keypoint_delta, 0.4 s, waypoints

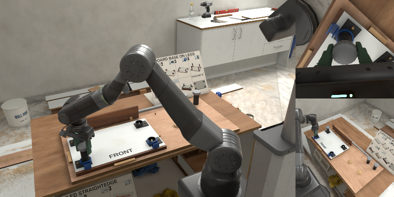R -309 742 910, 0 100 0, -91 0 41, 49. Base. Camera 1671, -2 48 88, 100 3 0

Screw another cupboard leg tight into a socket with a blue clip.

R500501500452500467548500532 B500500500
